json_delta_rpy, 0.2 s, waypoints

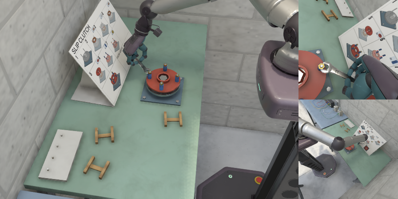R 587 -251 950, -21 -10 -97, 76 61 -22, 2, tips 18 35 106, 18 58 108, 7 45 62, -10 43 56, -22 42 51. Base. Camera 360 815 1875, 12 -68 -73, -99 -17 0

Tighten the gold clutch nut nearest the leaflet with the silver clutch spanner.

{"arm": {"position": {"x": -3.1, "y": 1.2, "z": 0.0}, "rotation": {"roll": 0.0, "pitch": 0.0, "yaw": -0.1}, "grip": 0.00, "thumb": {"thumb_x": 1.3, "thumb_y": 6.2, "thumb_z": -3.6}, "index": {"index_x": 0.2, "index_y": -3.3, "index_z": -1.3}, "middle": {"middle_x": 0.0, "middle_y": 0.0, "middle_z": -0.1}, "ring": {"ring_x": -0.5, "ring_y": -0.4, "ring_z": 0.6}, "little": {"little_x": 0.4, "little_y": 0.0, "little_z": -0.1}}}
